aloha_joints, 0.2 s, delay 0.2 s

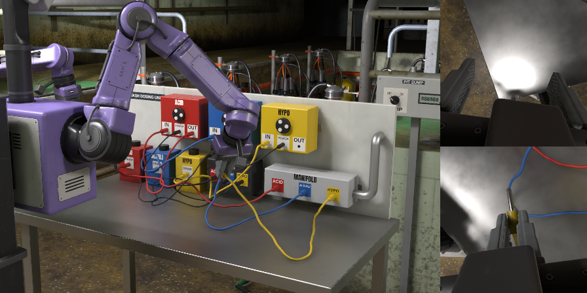R joints 161 -1 -47 126 77 -76 -114, 385 -379 180, 33 46 -82, 81 -59 0, 13. L joints 126 61 78 121 -35 -109 70, 425 195 252, 15 -8 -99, -43 -90 0, 94. Torso joints 669. Base. Camera -1017 -1199 610, 84 50 -22, 51 -86 0
[2.197, 1.058, 1.370, 2.117, -0.612, -1.908, 1.219, 1.00, 2.813, -0.023, -0.816, 2.194, 1.348, -1.332, -1.988, 0.14, 0.669, 0.000, 0.000, 0.000]

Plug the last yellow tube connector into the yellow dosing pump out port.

[2.196, 1.059, 1.370, 2.115, -0.613, -1.907, 1.216, 1.00, 2.669, -0.108, -0.814, 1.955, 1.556, -1.178, -1.488, 0.00, 0.669, 0.000, 0.000, 0.000]
